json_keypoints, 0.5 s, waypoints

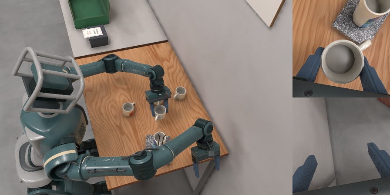R 594 -385 151, 1 -56 -83, -100 -3 1, 86. L 510 -37 138, 2 -44 -90, -100 -3 0, 57. Base. Camera 125 -753 1317, 24 55 -80, 94 -32 6
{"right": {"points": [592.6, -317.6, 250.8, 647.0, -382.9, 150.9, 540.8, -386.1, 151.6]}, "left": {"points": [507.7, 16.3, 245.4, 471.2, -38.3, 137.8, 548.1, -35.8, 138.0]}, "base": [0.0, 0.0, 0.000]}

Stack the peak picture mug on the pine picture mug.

{"right": {"points": [592.5, -317.7, 251.1, 647.1, -382.9, 151.1, 540.9, -386.2, 151.8]}, "left": {"points": [468.0, -52.4, 297.8, 455.3, -114.2, 190.4, 517.9, -90.2, 190.1]}}
